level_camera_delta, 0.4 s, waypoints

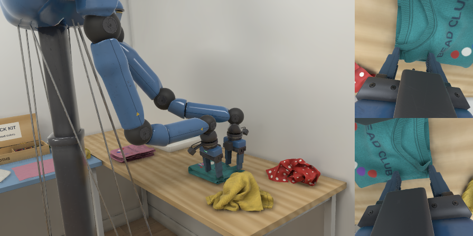R 118 521 1338, 9 98 17, 58 9 -81, 61. L 217 522 1411, -5 100 7, -59 -9 81, 59. Base. Camera 1368, -1 20 98, 100 7 0

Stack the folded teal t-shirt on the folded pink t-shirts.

R501522502500500500497 L499523500 B500500500
